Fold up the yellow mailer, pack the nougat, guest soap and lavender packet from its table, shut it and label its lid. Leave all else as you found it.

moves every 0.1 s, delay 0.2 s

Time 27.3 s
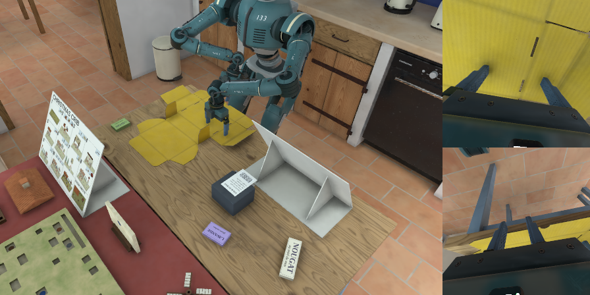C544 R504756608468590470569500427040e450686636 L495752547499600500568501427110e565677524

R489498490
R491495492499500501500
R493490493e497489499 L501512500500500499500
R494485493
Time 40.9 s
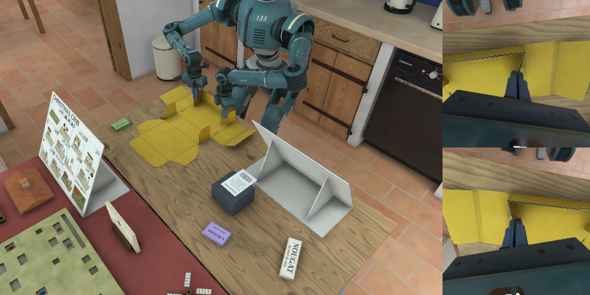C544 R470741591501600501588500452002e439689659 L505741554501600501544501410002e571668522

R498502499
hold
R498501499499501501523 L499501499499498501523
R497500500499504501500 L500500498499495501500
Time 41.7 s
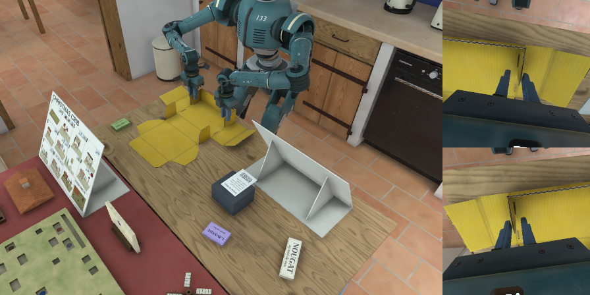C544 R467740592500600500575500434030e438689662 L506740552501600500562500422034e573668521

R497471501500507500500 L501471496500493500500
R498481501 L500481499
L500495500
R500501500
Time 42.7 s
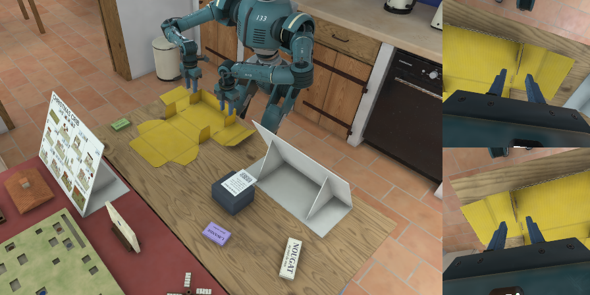C544 R466731593500600500569500428040e437685662 L506730550500600501569500428040e575664521

hold
hold
R509499499500484500505 L493500493501500498500
R517498498500467500500 L485500485503500496500
R521498497500459500500 L480500480505500495500
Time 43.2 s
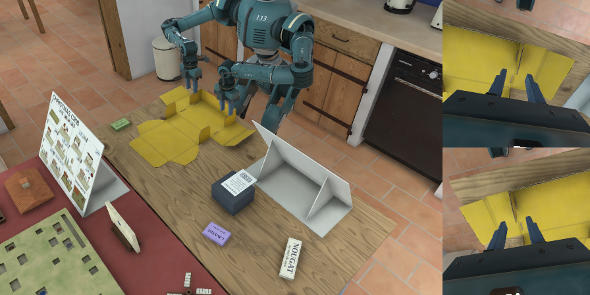C544 R467731593500600500571500430040e437685661 L506730550500600501569500428040e574664521

R522498497500458500500e502493487 L477500477506500495500
R523498497500458500500 L476499476505500495500
R523498496500457500500 L476500475505500495500e471501509
R523498496500457500500 L476500475505499495500e469500511
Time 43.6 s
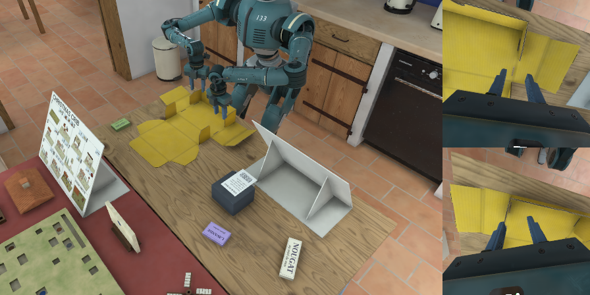C544 R476730592500600500599500483045e438683656 L497730541508599508569500428040e565666523

R523498497500457500500 L476500475505499494500
R521500498500458500500 L478501478505500495500
R518503497500461500500 L481504482504500496493
R513518498500475500500 L488509488502500497500
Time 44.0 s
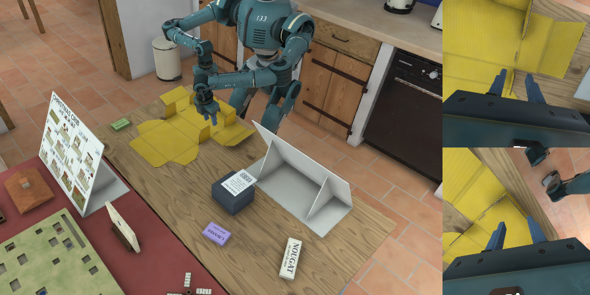C544 R486729591500600500589500546045e440682649 L487730530517597517570500428040e551667529

R506533499500492500467 L494514493500500499494
R502536500 L498516497
R500531500 L499516499499500500495
R499523500 L500517500500500500500
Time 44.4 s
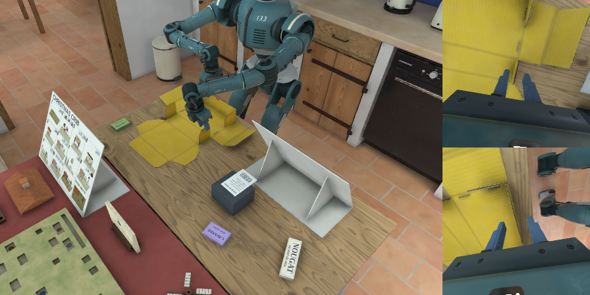C544 R490739590500600501571500570041e443687648 L482734526520596520570500428028e544671533

R498516500 L500517500500500500495
R499512499 L500516500
R499512499 L500515500
R500508500 L500509500
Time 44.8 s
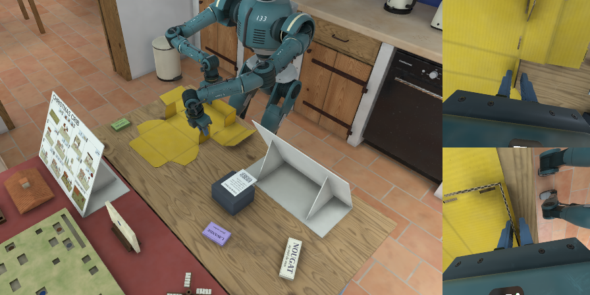C544 R490748590500600500572500570012e444691649 L482741526520596520570500428018e542675535

hold
hold
hold
hold
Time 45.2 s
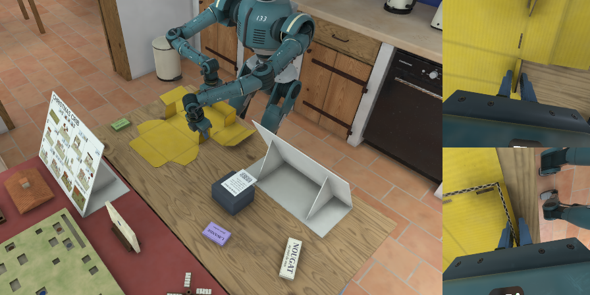C544 R490751590500600500572500570012e444692649 L482745526520596520570500428018e542676535

hold
hold
R500499499
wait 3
R500503501500500500497 L500500500500500500495
R500505501
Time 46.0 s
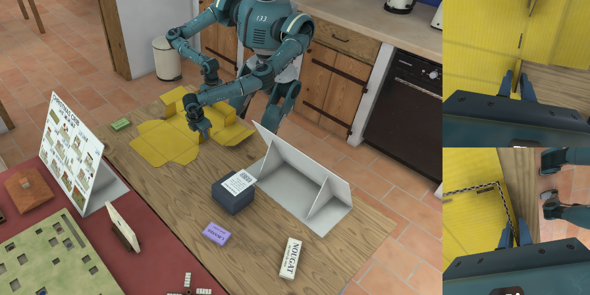C544 R490750589500600500572500570012e444691649 L482744526520596520570500428018e542676535

R499506500500500500497 L500500500500500500495
R499506500 L500500500500500500496
R500508501500500500497 L500500500500500500497
R500509501 L500501500500500500497
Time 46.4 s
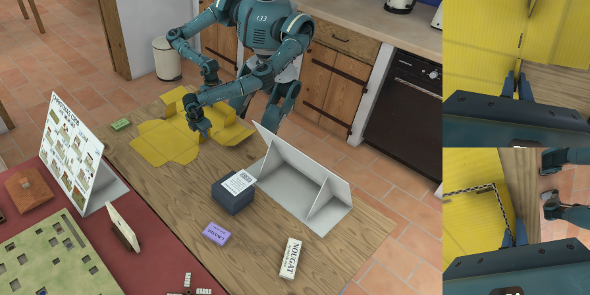C544 R490752589500600500572500570003e444692649 L482744526520596519570500428008e542676535

hold
R500509501501500500505 L500501498
hold
L500501498500500500497
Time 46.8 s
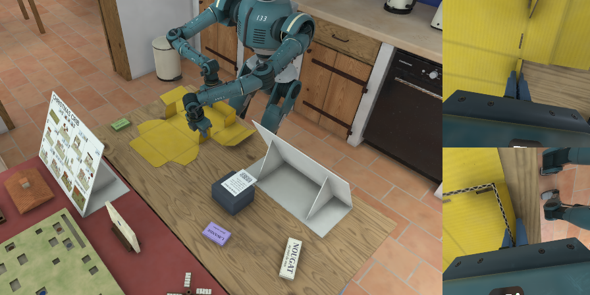C544 R490752589500600499571501570003e444692649 L482744526520596520570500428003e542676535

hold
hold
L501499500493500505505e517491487
L503497502488500511500
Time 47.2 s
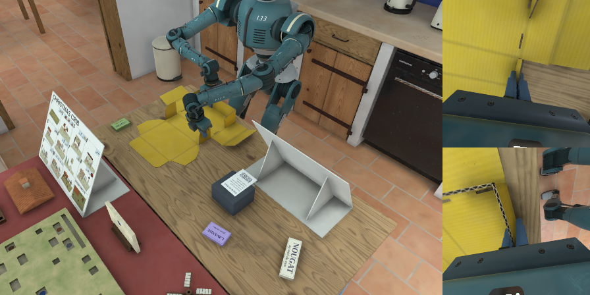C544 R490752589500600499571501570003e444692649 L482744526519596520570501428002e542676535

L505496503485500515500
L506496504484499516500
L507496505483499516500
L508497505483500517500e530490488
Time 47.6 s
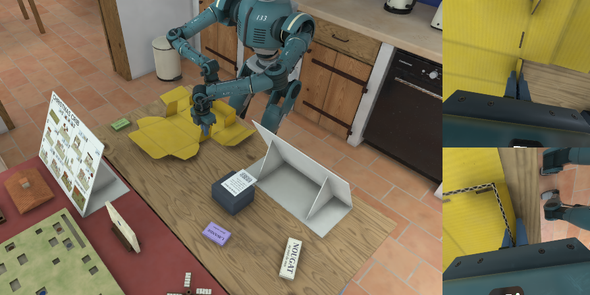C544 R490752589500600499571501570003e444692649 L483742528503600503570500428003e553672528

L509497507484501517500e529491490
Re500501499 L510498508485500515500
L513501513490500511500
L517505518496501505500
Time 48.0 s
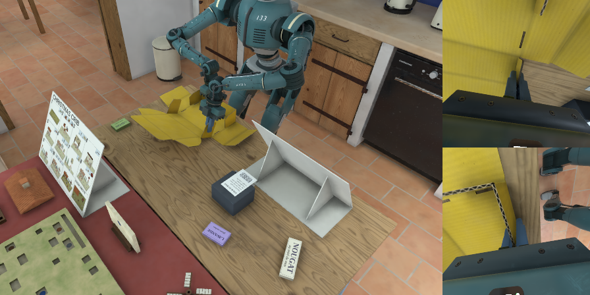C544 R490753589500600500570500571003e444692649 L487740531475594475570500429003e569667522

R499507500500502500500 L520511522
L520517524503502498505
L518523522
L516528519
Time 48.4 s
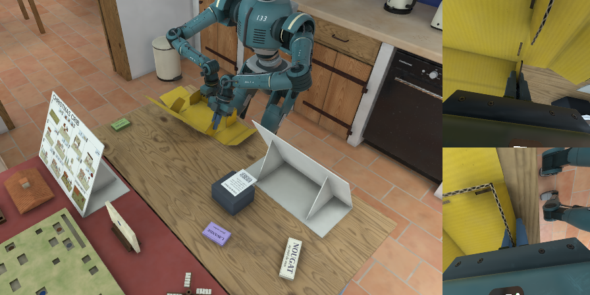C544 R490753590500600500570500571003e444692649 L493742536469590469571500429003e575669521

L511525514
L506518508
L501509504502501498500
hold
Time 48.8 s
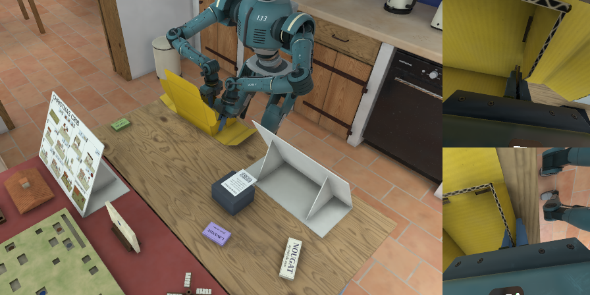C544 R490753590500600500571500571003e444692649 L498748541470591471571501429003e576673521

hold
R499507499500502500527 L500505502501502498490
R499505499
R499502499 L500505502501501499500
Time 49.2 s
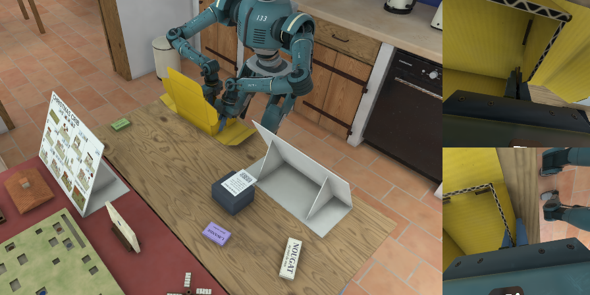C544 R490753590500600500571500571003e444692649 L498748541470591471571500429003e575673521

R497495498
R498484499
R500465500
R499451500500501499540
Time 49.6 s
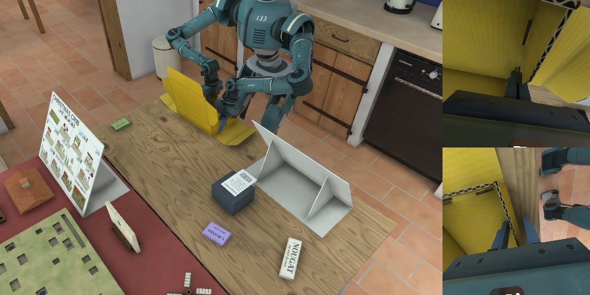C544 R490749590500600500572500570030e444690649 L498748541470591470571500429002e576673521

R492452501499508497540
R484461502497518495540 L500504501501501499500
R476476503495529492540
R471487504494537490540
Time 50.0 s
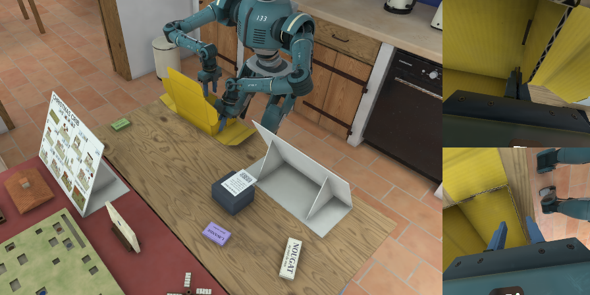C544 R487730590503600497580499560050e440683651 L498748541470591471571501429002e576673521

R467493504493541489540e489502543
R466494504493541489532
R466493504493540489500
R465493504492540489500
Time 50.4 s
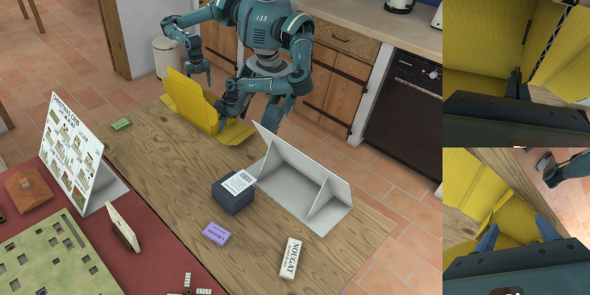C544 R473725592513598482599488506086e435683669 L498748541470591471571501429002e576673521

R465494504492541490500 L500503501
R465496506493540489500 L500503501500500500500
R465499510491534486500
R464503516488526483500
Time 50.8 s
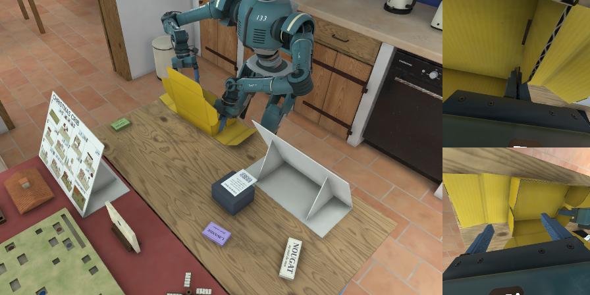C544 R459722593512592464582470451100e435685686 L498748541470591471571501429002e576673521

R464511525484514479500
R465518531481503477500
R467518532480499479500
R472515527482499483500 L499502501
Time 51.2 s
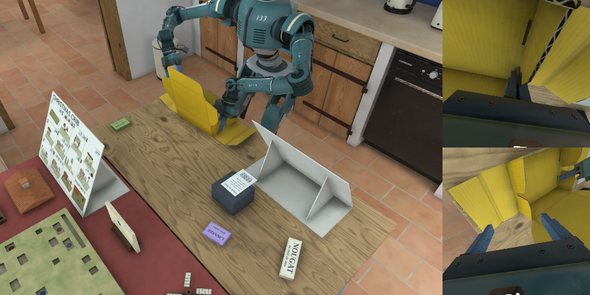C544 R443727603528576441554437444100e440685710 L498748541470591470571501430002e576673521

R483509516489500490500
R495503505496500496500
Re499497500
hold
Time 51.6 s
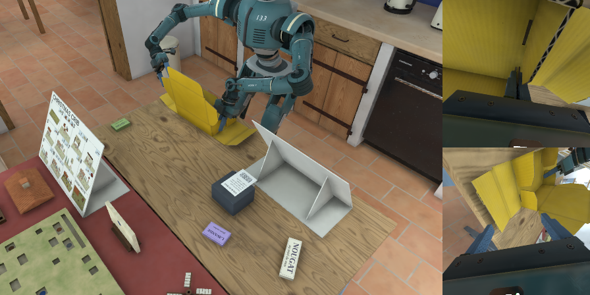C544 R435730611539559429542420457100e444687717 L498748541470591471571501430002e576673521

hold
R502513498496497495500
R504524495493495491500 L500503500
R510523488495495491500 L500503501499500501500
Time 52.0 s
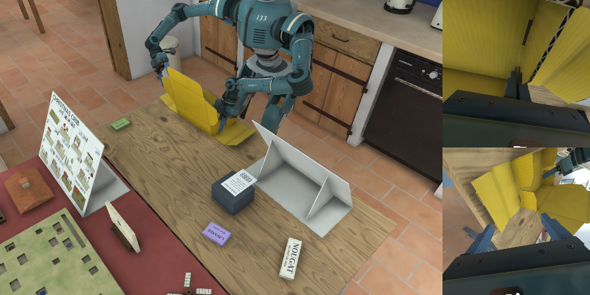C544 R435731610540558429542419458100e444686717 L498748541470591471571501430002e576673521

R517512482498495494500
R521506479500496497500 L500503500499501501500
R520502479501496499500
R519500481501496499500
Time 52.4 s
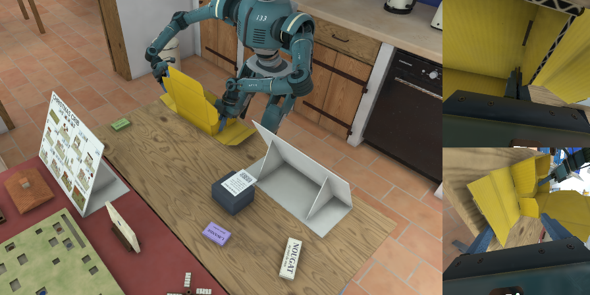C544 R442739604552548430535413466100e444696709 L498749541468590469571501429002e576673521

R517499483502496498500 L500503501499500500500
R515495485502495497500 L500503501499500501500
R514488486502494497500
R514481486500495497500e494496486 L500503501500501500500
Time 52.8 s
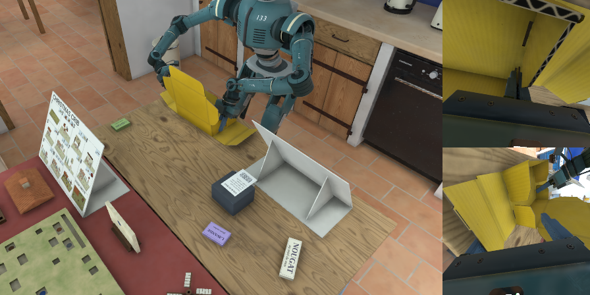C544 R449738597558549435535413466100e443699702 L498749541467589468571501430002e576674521

R514477485497497495500
R515477485490498489500 L499503503500502501500
R517480483483499483500 L499503504500502501500
R516487484479500479500
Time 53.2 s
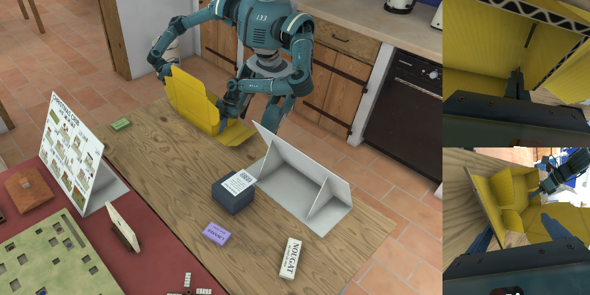C544 R454729592565541436529409471100e442698697 L498749541467588466572501430002e577674521

R512491488479500479494 L499503502500501500500
R508496493485500485500 L499503502500501501500
R504501496492501492483 L500503502500501501500
R501504498
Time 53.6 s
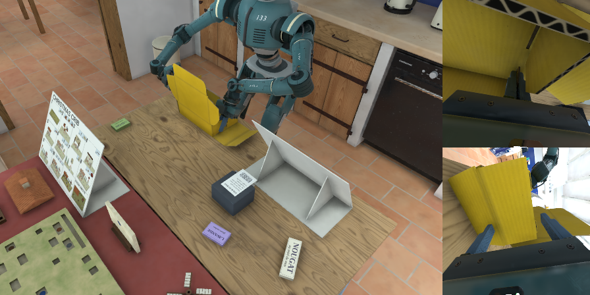C544 R460725587572508431505400494094e447708694 L498749541466587466571500430002e576674521

R500506499499500499485 L500503501499501500500
R500506499
R501506499502500502500 L500503501499501500500
R503505497509500510500
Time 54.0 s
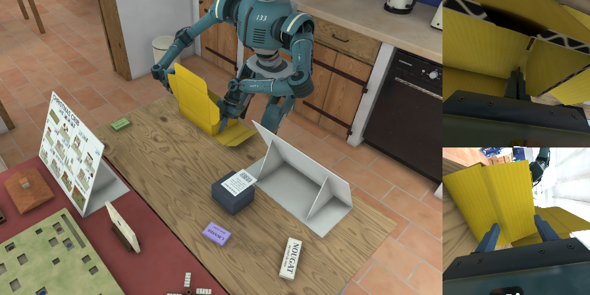C544 R460727586572501430501400499070e450712692 L498749541464586464571501430002e577675521

R505504495517500517500
R505503494521501521500e476466501
R505504494522502523497 Le497498500
R504505494521504524500
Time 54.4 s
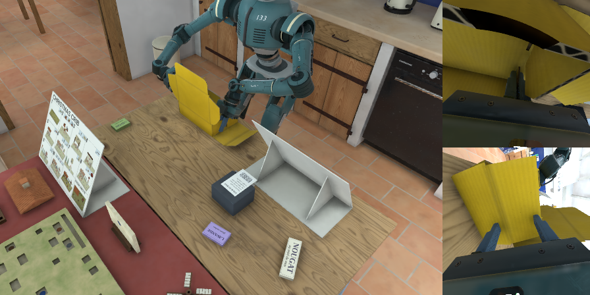C544 R462728585569526433518403482070e447707693 L498750541464586464571501430002e577675521

R504507495519505525496
R504508496517506525500
R503509497516508526495
R502510498516508528500
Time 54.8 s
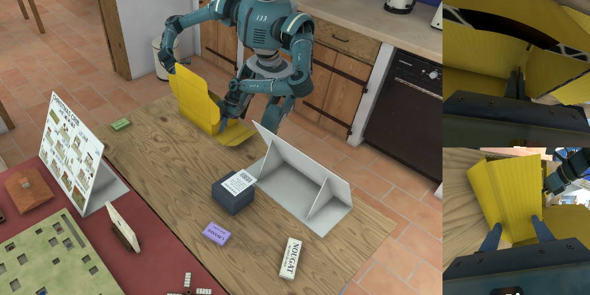C544 R464731582544570444552429451063e437690688 L498750541464586464571501429002e576675521

R501510498515506528494
R500511499516504525500
R498512500517502522492
R497511501516501518500
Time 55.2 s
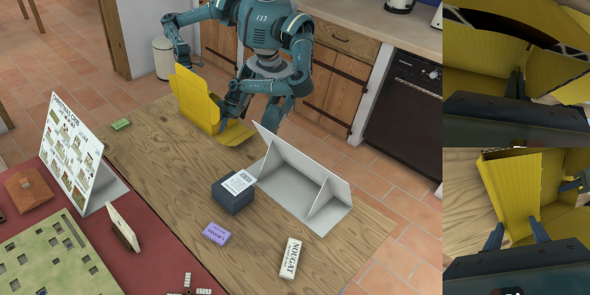C544 R465735582506592460568467434053e435684674 L498750541464586464571500429002e576675521

R497510501514500514491
R497510503513500512500
R498510502512500511493
R498511503510500509500e506495478
